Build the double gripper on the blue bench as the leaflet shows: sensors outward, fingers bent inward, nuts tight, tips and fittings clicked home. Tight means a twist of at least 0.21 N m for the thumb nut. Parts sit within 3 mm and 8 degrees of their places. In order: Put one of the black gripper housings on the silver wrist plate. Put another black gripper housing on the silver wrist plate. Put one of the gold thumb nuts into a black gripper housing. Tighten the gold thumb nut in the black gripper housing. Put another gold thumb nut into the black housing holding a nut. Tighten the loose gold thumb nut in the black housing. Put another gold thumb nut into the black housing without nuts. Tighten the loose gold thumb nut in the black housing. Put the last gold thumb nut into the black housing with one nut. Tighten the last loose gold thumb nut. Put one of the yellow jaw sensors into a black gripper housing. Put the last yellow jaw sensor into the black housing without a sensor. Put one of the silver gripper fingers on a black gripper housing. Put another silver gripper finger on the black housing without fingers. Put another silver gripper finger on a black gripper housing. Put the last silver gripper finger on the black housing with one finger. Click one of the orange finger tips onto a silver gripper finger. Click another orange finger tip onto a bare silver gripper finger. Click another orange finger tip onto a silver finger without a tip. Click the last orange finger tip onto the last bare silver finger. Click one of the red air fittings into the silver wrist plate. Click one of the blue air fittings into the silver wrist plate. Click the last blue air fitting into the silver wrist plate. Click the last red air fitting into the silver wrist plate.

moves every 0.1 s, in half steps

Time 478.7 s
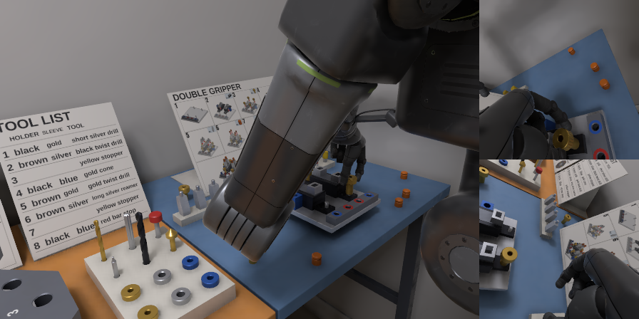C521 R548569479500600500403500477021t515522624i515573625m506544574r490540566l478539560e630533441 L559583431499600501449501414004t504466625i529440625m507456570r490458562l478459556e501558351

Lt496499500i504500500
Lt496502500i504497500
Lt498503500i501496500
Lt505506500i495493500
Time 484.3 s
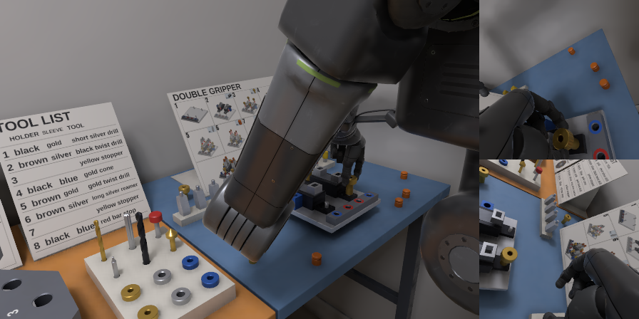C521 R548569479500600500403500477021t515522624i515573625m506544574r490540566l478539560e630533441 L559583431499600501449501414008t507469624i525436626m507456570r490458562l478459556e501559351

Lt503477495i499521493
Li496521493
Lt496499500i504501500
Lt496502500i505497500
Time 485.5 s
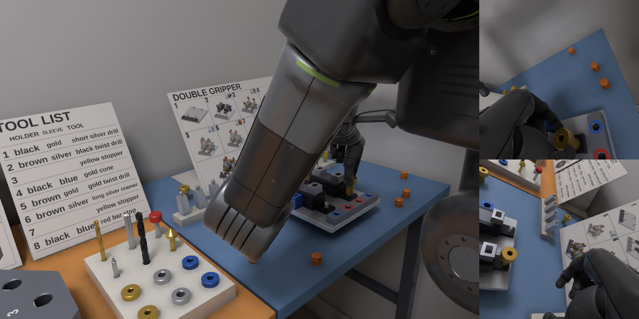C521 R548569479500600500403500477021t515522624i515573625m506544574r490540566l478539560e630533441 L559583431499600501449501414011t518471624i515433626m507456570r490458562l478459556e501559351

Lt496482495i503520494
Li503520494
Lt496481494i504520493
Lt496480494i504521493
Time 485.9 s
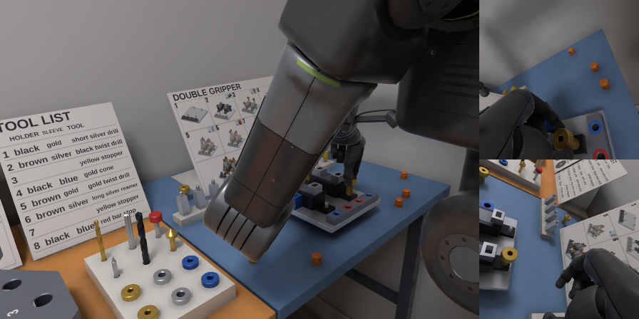C521 R548569479500600500403500477021t515522624i515573625m506544574r490540566l478539560e630533441 L560583431499600501449501414010t514470624i518434626m507456570r490458562l478459556e501559351

Lt498479494i504521493
Lt499478494i502521493
Lt501477495i501521493
Li499521493
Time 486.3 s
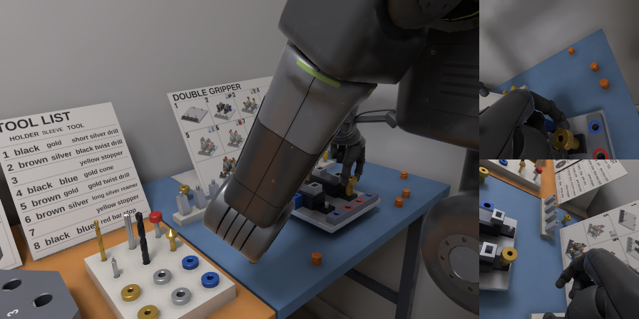C521 R548569479500600500403500477021t515522624i515573625m506544574r490540566l478539560e630533441 L559583431499600501449501414006t505467624i526437625m507456570r490458562l478459556e501559351

Lt505478495i497521493
Lt497498500i503502500
Lt496501500i503498500
Lt496503500i503496500
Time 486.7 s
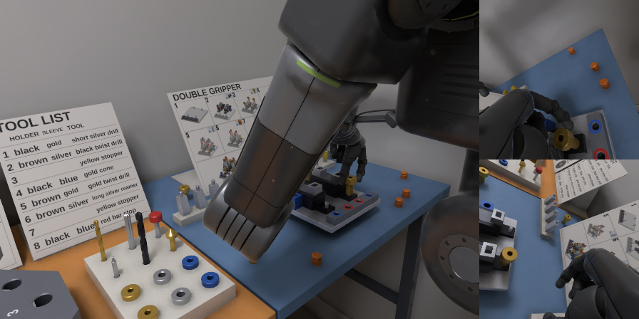C521 R548569479500600500403500477021t515522624i515573625m506544574r490540566l478539560e630533441 L559583431499600501449501414004t500467624i531439625m507456570r490458562l478459556e501559351

Lt501505500i499495500
Lt508508500i492493500
Lt516507500i486493500
Lt516505500i485495500
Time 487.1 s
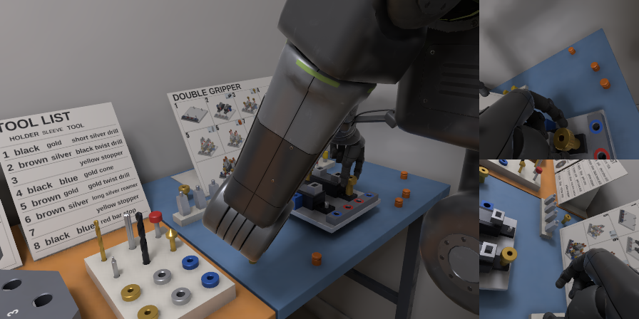C521 R548569479500600500403500477021t515522624i515573625m506544574r490540566l478539560e630533441 L559583431499600501449501414016t512474624i521430625m507456570r490458562l478459556e501558351

Lt510498500i491502500
Lt504489498i498512498
Lt501481496i502520496
Lt496481495i503521494
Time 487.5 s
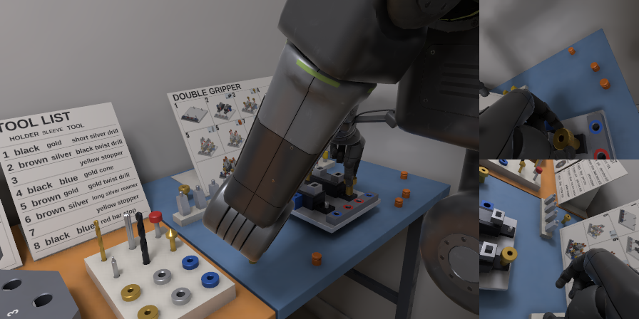C521 R548569479500600500403500477021t515522624i515573625m506544574r490540566l478539560e630533441 L559583431499600501449501414011t518471624i515433626m507456570r490458562l478459556e501559351

hold
Li504520494
Lt497481494i504521493
Lt498479494i505521493
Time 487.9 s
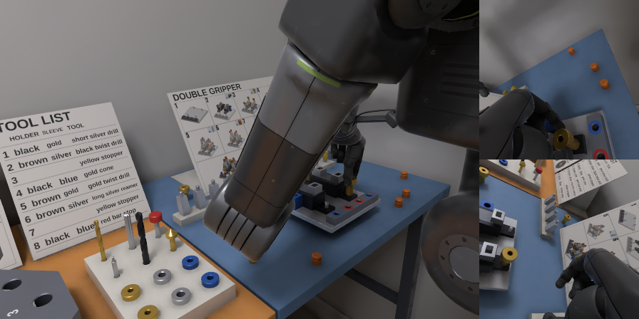C521 R548569479500600500403500477021t515522624i515573625m506544574r490540566l478539560e630533441 L560583431499600501449501414010t513470624i518434626m507456570r490458562l478459556e501559351

Lt498478494
Lt499477495i502521493
Lt502477495i499521493
Li498521493
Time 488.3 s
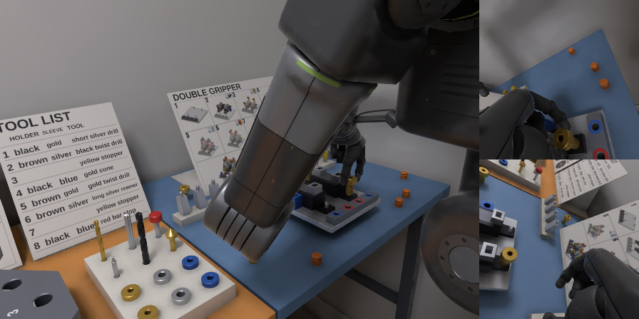C521 R548569479500600500403500477021t515522624i515573625m506544574r490540566l478539560e630533441 L559583431499600501449501414005t504467625i527438626m507456570r490458562l478459556e501559351

Lt497497500i504503500
Lt496500500i503500500
Lt496502500i504497500
Lt499503500i501496500
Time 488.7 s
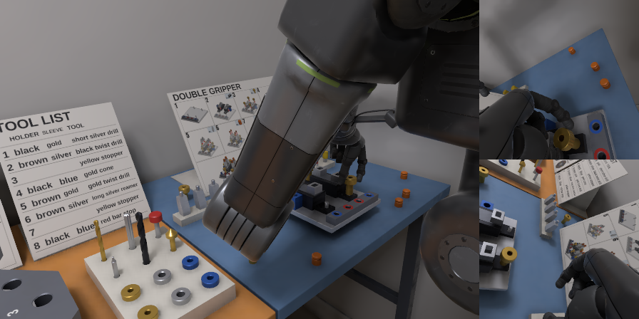C521 R548569479500600500403500477021t515522624i515573625m506544574r490540566l478539560e630533441 L559583431499600501449501414005t500467624i532437626m507456570r490458562l478459556e501558351

Lt505507500i495494500
Lt513508500i487493500
Lt517506500i484495500
Lt513502500i488499500
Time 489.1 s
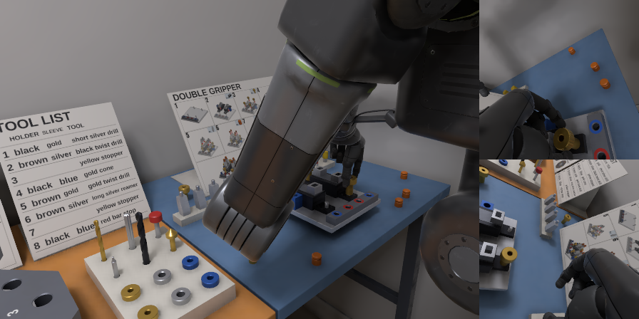C521 R548569479500600500403500477021t515522624i515573625m506544574r490540566l478539560e630533441 L559583431499600501449501414017t515475625i518430626m507456570r490458562l478459556e501559351

Lt506493499i495508499
Lt502483496i501517496
Lt500479494i503521494
Lt496482495
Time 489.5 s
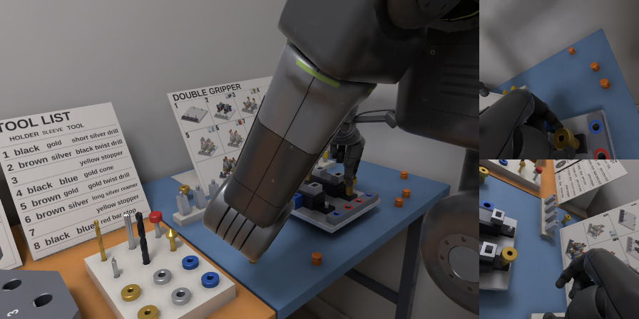C521 R548569479500600500403500477021t515522624i515573625m506544574r490540566l478539560e630533441 L559583431499600501449501414011t518470624i515433625m507456570r490458562l478459556e501559351

Lt496482495i504520494
Lt496481494
Lt497480494i505521493
Lt498479494i504521493
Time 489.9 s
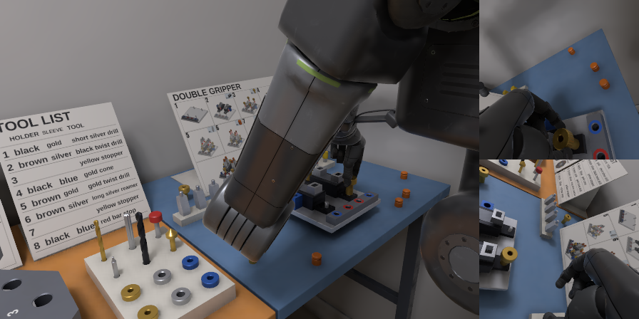C521 R548569479500600500403500477021t515522624i515573625m506544574r490540566l478539560e630533441 L559583431499600501449501414010t512470624i520434626m507456570r490458562l478459556e501559351

Lt499478494i503522493
Lt501477495i501522493
Lt503477495
Lt505477495i497520493
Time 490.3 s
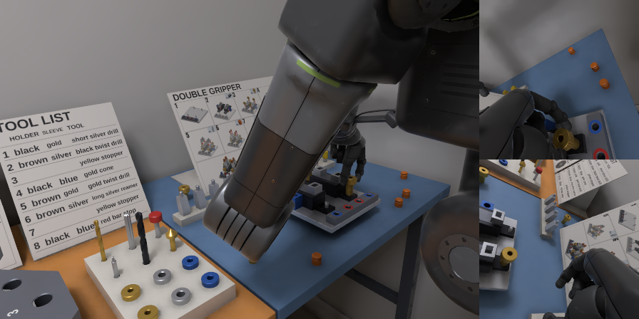C521 R548569479500600500403500477021t515522624i515573625m506544574r490540566l478539560e630533441 L559583431499600501449501414005t505467624i528439626m507456570r490458562l478459556e501559351

Lt497498500i503501500
Lt495502500i504498500
Li502496500
Lt502505500i498494500
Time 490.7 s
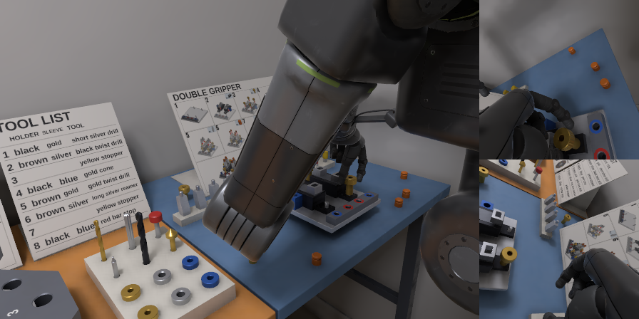C521 R548569479500600500403500477021t515522624i515573625m506544574r490540566l478539560e630533441 L559583431499600501449501414006t499468624i532437625m507456570r490458562l478459556e501558351

L500500497t510508500i490492500
Lt516508500i485493500
Lt515505500i486496500
Lt509497499i492504499
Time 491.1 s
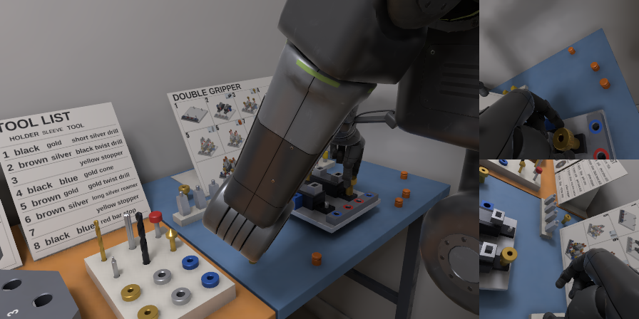C521 R548569479500600500403500477021t515522624i515573625m506544574r490540566l478539560e630533441 L559583431499600501449501414018t517475625i516429625m507456570r490458562l478459556e501559351

Lt504486497i499514498
Lt501479495i503521495
Lt496482495i503520495
Lt496482495i503520494
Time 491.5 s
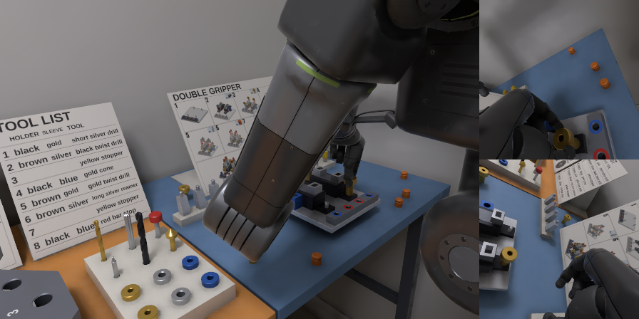C521 R548569479500600500403500477021t515522624i515573625m506544574r490540566l478539560e630533441 L559583431499600501449501414011t517470624i515434626m507456570r490458562l478459556e501559351

Lt496482495i504520494
Lt497480494
Lt498479494i504521493
L499498498t499478494
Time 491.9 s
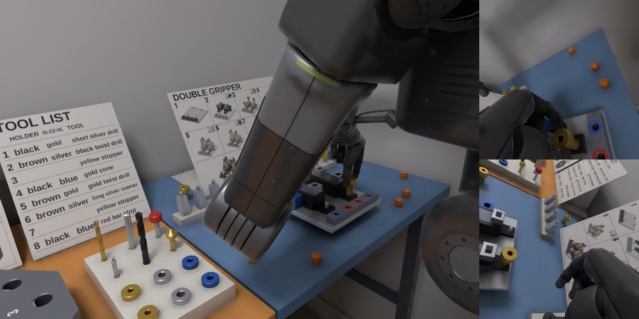C521 R548569479500600500403500477021t515522624i515573625m506544574r490540566l478539560e630533441 L559583431499600501449501414010t511470624i521435626m507456570r490458562l478459556e501559351

Lt500477495i501521493
Lt502477495i500522493
Lt504477495
Lt496497500i504502500
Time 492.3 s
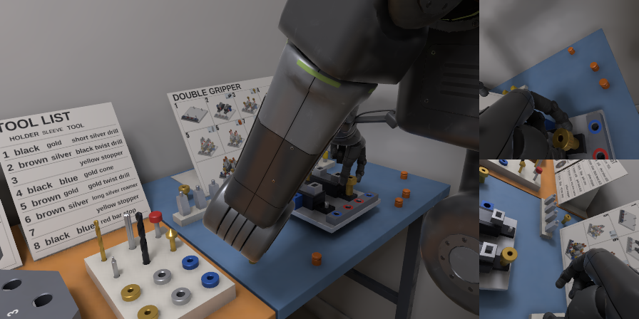C521 R548569479500600500403500477021t515522624i515573625m506544574r490540566l478539560e630533441 L559583431499600501449501414003t503466624i529440625m507456570r490458562l478459556e501559351

Lt496500500i503498500
Lt496502500i504497500
Lt500503500i501496500
Lt507507500i494493500
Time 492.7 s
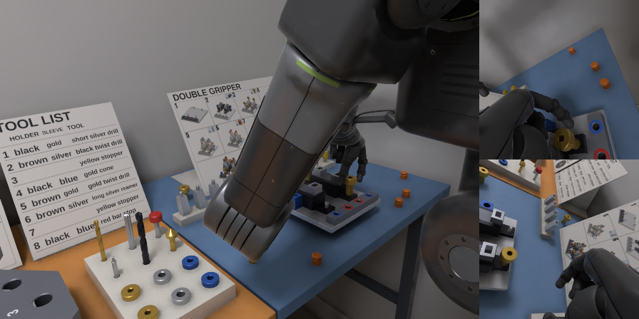C521 R548569479500600500403500477021t515522624i515573625m506544574r490540566l478539560e630533441 L559583431499600501449501414008t500469625i532436626m507456570r490458562l478459556e501559351

Lt514508500i486492500
Lt516506500i484495500
Lt512500500i490501500
Lt506490498i497510498
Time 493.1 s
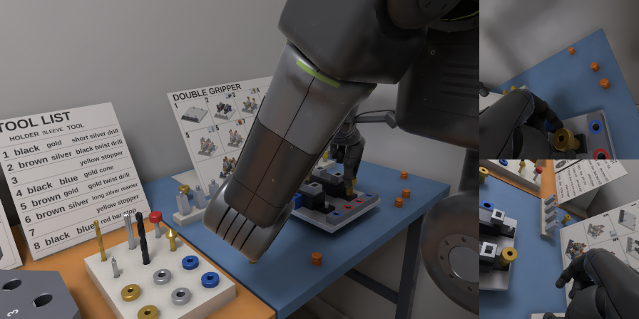C521 R548569479500600500403500477021t515522624i515573625m506544574r490540566l478539560e630533441 L559583431499600501449501414015t518474625i515431626m507456570r490458562l478459556e501559351

Lt502482496i502519496
Lt500480494i503521494
Lt496482495
Lt495481494i503520494
Li504520493
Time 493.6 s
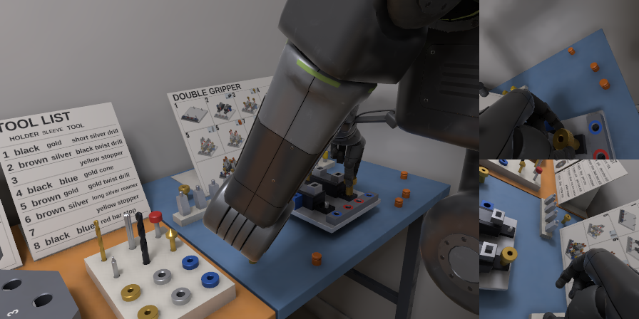C521 R548569479500600500403500477021t515522624i515573625m506544574r490540566l478539560e630533441 L560583431499600501449501414011t516471625i516434626m507456570r490458562l478459556e501559351

Lt497479494
Lt498478494i504521493
Lt500477494
Lt501477495i501521494
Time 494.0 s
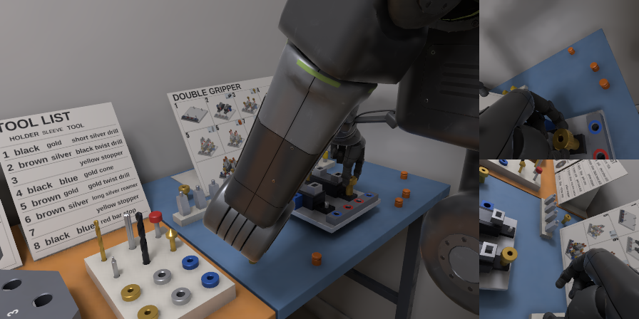C521 R548569479500600500403500477021t515522624i515573625m506544574r490540566l478539560e630533441 L560583431499600501449501414008t508469624i524436626m507456570r490458562l478459556e501559351

Lt503477495i498521493
Lt505477495
Lt497498500i504500500
Lt495503500i505497500
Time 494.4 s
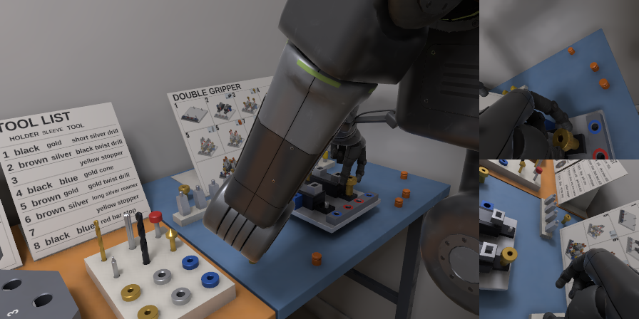C521 R548569479500600500403500477021t515522624i515573625m506544574r490540566l478539560e630533441 L560583431499600501449501414002t502465624i529440625m507456570r490458562l478459556e501559351

Lt497504500i503496500
Lt503506500i497494500
Lt511508500i489492500
Lt517507500i485494500
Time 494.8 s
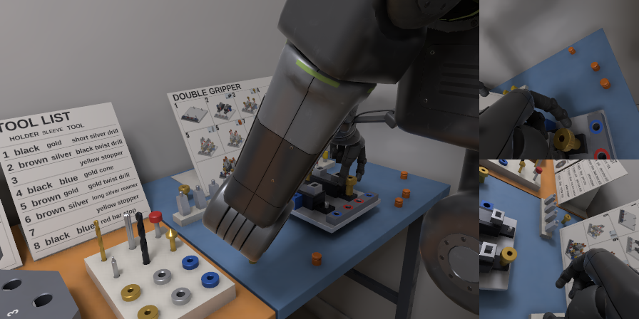C521 R548569479500600500403500477021t515522624i515573625m506544574r490540566l478539560e630533441 L559583431499600501449501414012t505471625i527433626m507456570r490458562l478459556e501559351

Lt514503500i487498500
Lt508495499i494506499
Lt503485497i500515497
Lt501479495i503521495
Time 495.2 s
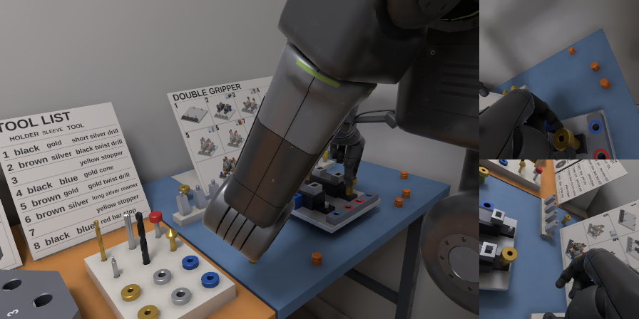C521 R548569479500600500403500477021t515522624i515573625m506544574r490540566l478539560e630533441 L559583431499600501449501414013t518472624i515432625m507456570r490458562l478459556e501559351

Lt496482495i503520495
Lt496482494i503520494
Lt496481494i504520493
Lt497480494
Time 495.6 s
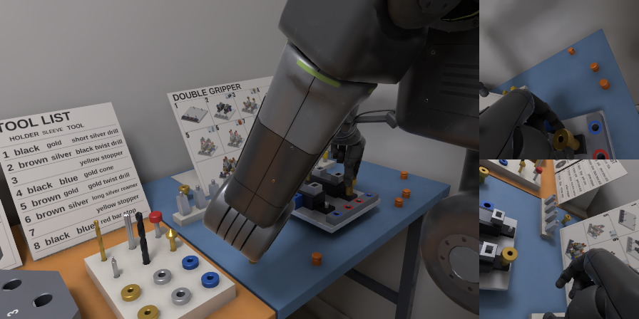C521 R548569479500600500403500477021t515522624i515573625m506544574r490540566l478539560e630533441 L560583431499600501449501414011t515471624i517434626m507456570r490458562l478459556e501559351

Lt498479494i504521493
Lt499477494
Lt501477495i501521493
Lt503477495
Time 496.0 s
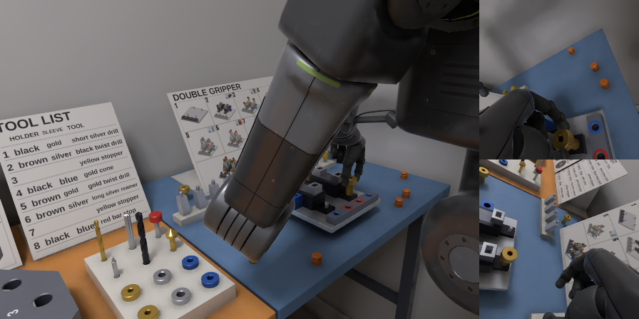C521 R548569479500600500403500477021t515522624i515573625m506544574r490540566l478539560e630533441 L560583431499600501449501414007t507469624i526437626m507456570r490458562l478459556e501559351

Lt505477495i496520493
Lt497498500i502501500
Lt496501500i504498500
Lt496502500i504497500
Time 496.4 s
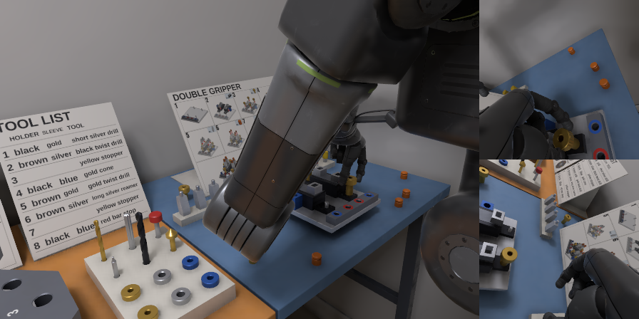C521 R548569479500600500403500477021t515522624i515573625m506544574r490540566l478539560e630533441 L559583431499600501449501414005t502467625i531439625m507456570r490458562l478459556e501559351

L499500498t500504500i499495500
Lt508507500i492493500
Lt515507500i485493500
Lt516505500i485495500
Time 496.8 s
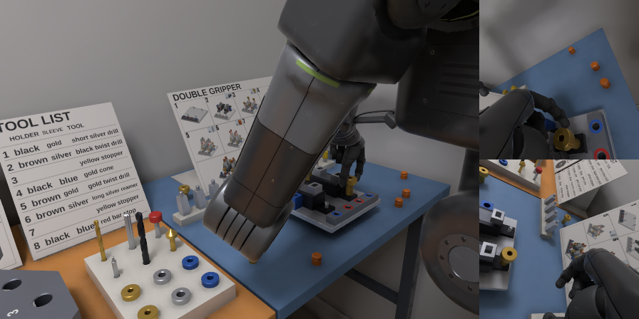C521 R548569479500600500403500477021t515522624i515573625m506544574r490540566l478539560e630533441 L559583431499600501449501414015t508473625i524431626m507456570r490458562l478459556e501559351

Lt510498499i491502500
L500498497t504489497i498512498
Lt501481495i502520495
Lt496482495i503521494
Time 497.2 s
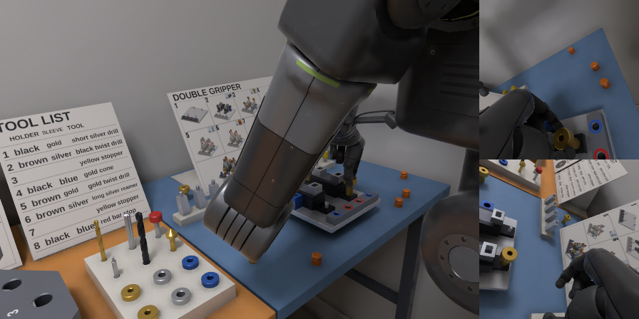C521 R548569479500600500403500477021t515522624i515573625m506544574r490540566l478539560e630533441 L559584431499600501449501414011t518471624i515433625m507456570r490458562l478459556e501559351

Lt496482495
Li504520494
Lt498481495i505520494
Lt498479494i505521493
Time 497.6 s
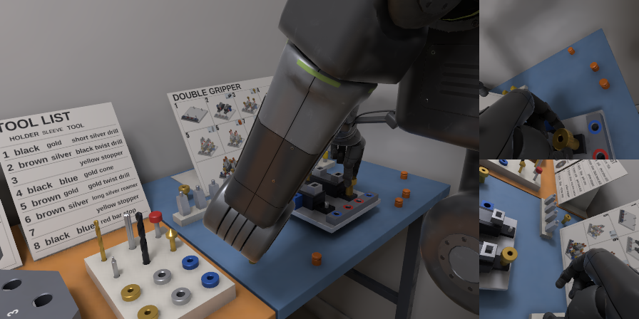C521 R548569479500600500403500477021t515522624i515573625m506544574r490540566l478539560e630533441 L560583431499600501449501414011t513470624i517434626m507456570r490458562l478459556e501559351

Lt499478494
Lt500477495i501521493
Li500521493
Lt504477495i499521493
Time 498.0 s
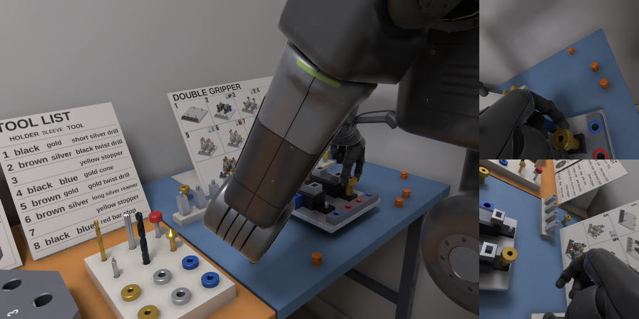C521 R548569479500600500403500477021t515522624i515573625m506544574r490540566l478539560e630533441 L559583431499600501449501414007t506468624i524436626m507456570r490458562l478459556e501559351

Lt497497500i504503500
Lt497500500i504500500
Lt496502500i504498500
Lt498503500i501497500
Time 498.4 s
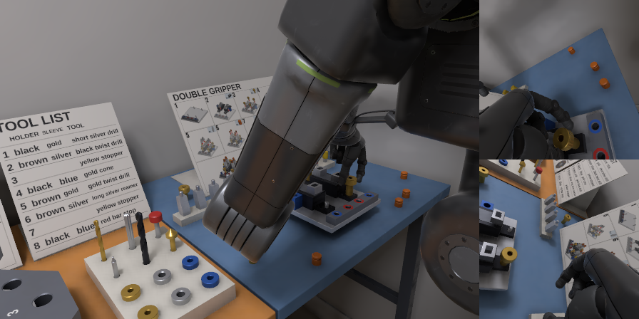C521 R548569479500600500403500477021t515522624i515573625m506544574r490540566l478539560e630533441 L559583431499600501449501414005t500467624i532438626m507456570r490458562l478459556e501559351

Lt505506500i495493500
Lt513508500i488492500
Lt517506500i484494500
Lt513502500i488499500
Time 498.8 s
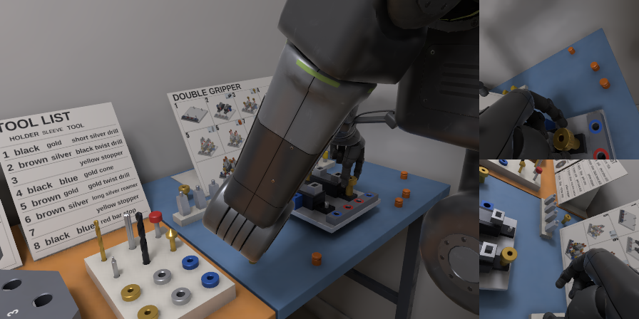C521 R548569479500600500403500477021t515522624i515573625m506544574r490540566l478539560e630533441 L559583431499600501449501414017t512474625i520430626m507456570r490458562l478459556e501559351

Lt506493499i495508499
Lt502483496i501518496
Lt500479495i503521495
Lt496482495i503520494
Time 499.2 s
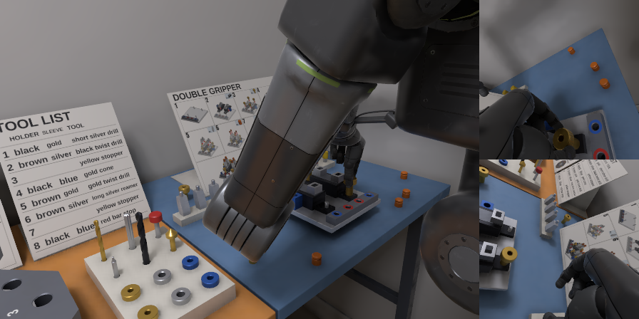C521 R548569479500600500403500477021t515522624i515573625m506544574r490540566l478539560e630533441 L559583431499600501449501414011t518471624i515433625m507456569r490458562l478459556e501559351

Li504520494
Lt496481494
Lt497480494i505521493
Lt497479494
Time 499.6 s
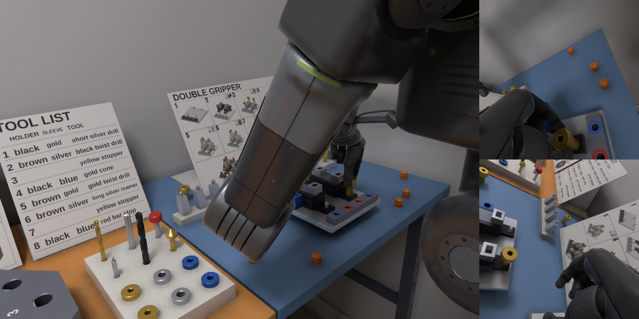C521 R548569479500600500403500477021t515522624i515573625m506544574r490540566l478539560e630533441 L560583431499600501449501414010t513470625i518434626m507456570r490458562l478459556e501559351

Lt499478494i503522493
Lt501477495i501522493
Lt503477495
Lt505477495i497521493
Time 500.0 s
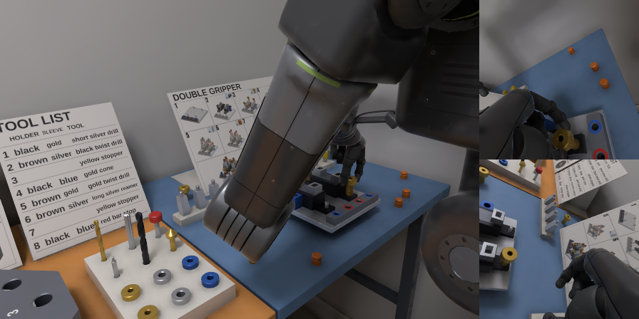C521 R548569479500600500403500477021t515522624i515573625m506544574r490540566l478539560e630533441 L559583431499600501449501414005t505467625i527438626m507456570r490458562l478459556e501559351

Lt497498500i504501500
Lt496501500i505498500
Lt497503500i503497500
Lt502505500i498495500
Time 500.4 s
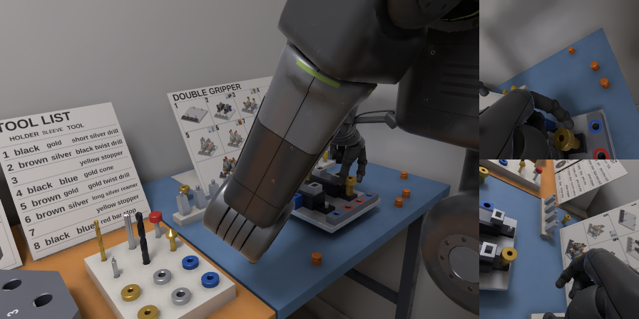C521 R548569479500600500403500477021t515522624i515573625m506544574r490540566l478539560e630533441 L559583431499600501449501414005t500467624i532437626m507456570r490458562l478459556e501559351

Lt510508500i491493500
Lt516507500i485493500
Lt515505500i486496500
Lt509497499i492504499
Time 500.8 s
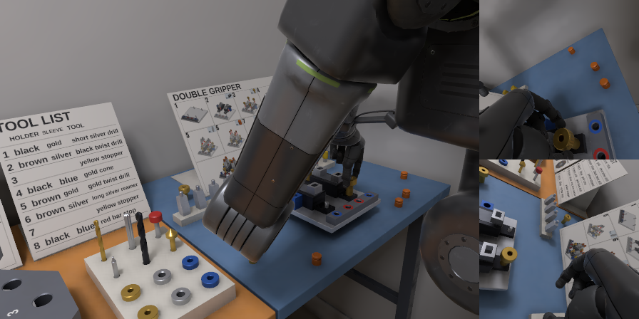C521 R548569479500600500403500477021t515522624i515573625m506544574r490540566l478539560e630533441 L559583431499600501449501414017t515475625i518430626m507456570r490458562l478459556e501559351

Lt503487497i499514497
Lt500479495i502520495
Lt496482495i503520494
Lt496482495
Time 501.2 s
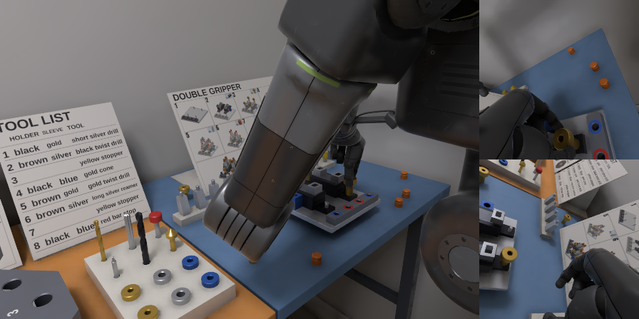C521 R548569479500600500403500477021t515522624i515573625m506544574r490540566l478539560e630533441 L559583431499600501449501414011t518470624i515434625m507456570r490458562l478459556e501559351

Lt496481495i504520494
Li505521494
Lt497479494
Lt499478494i503521493
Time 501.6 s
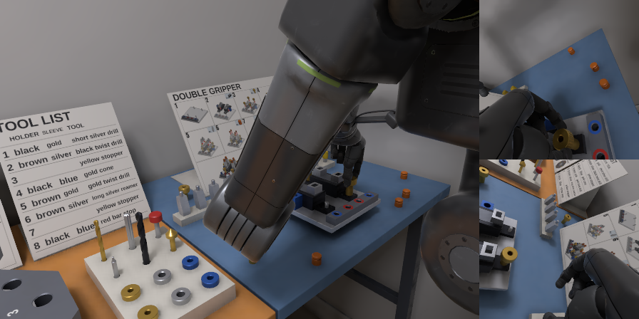C521 R548569479500600500403500477021t515522624i515573625m506544574r490540566l478539560e630533441 L560583431499600501449501414010t512470625i521435626m507456570r490458562l478459556e501559351

Lt501477495i501521493
Lt502477495i499521493
Lt504477495i497521493
Lt496497500i503502500
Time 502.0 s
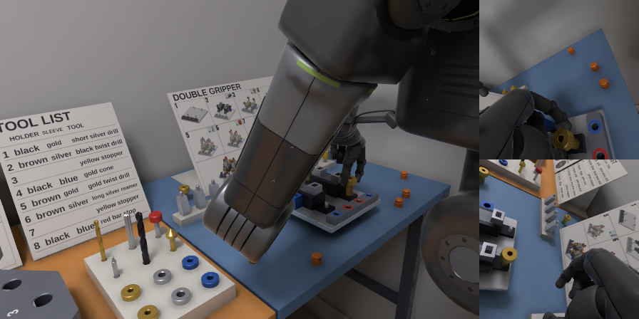C521 R548569479500600500403500477021t515522624i515573625m506544574r490540566l478539560e630533441 L559583430499600501449501414004t504467625i528439626m507456570r490458562l478459556e501559351

Lt496500500i504499500
Lt496502500i503497500
Lt500504500i500495500
Lt506507500i493493500
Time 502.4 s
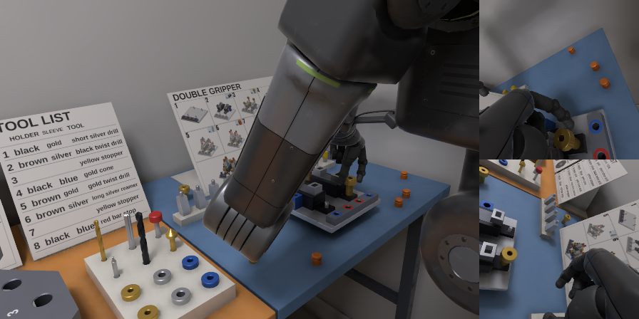C521 R548569479500600500403500477021t515522624i515573625m506544574r490540566l478539560e630533441 L559583431499600501449501414007t500468625i532437626m507456570r490458562l478459556e501559351

Lt514508500i486492500
Lt516506500i484495500
Lt512500499i490501500
Lt506490498i497510498
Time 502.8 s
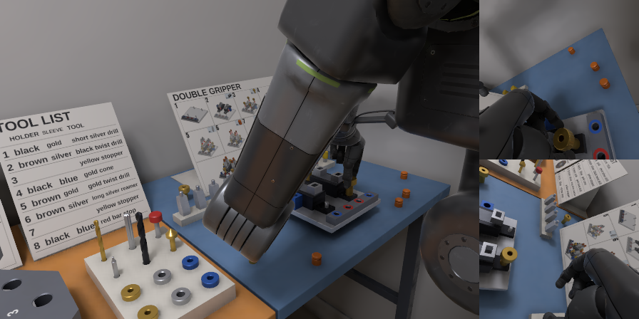C521 R548569479500600500403500477021t515522624i515573625m506544574r490540566l478539560e630533441 L559583431499600501449501414017t517475625i515430626m507456570r490458562l478459556e501559351

Lt502482496i502519496
Lt500480495i503521495
Lt496482495i503520494
Li504520494
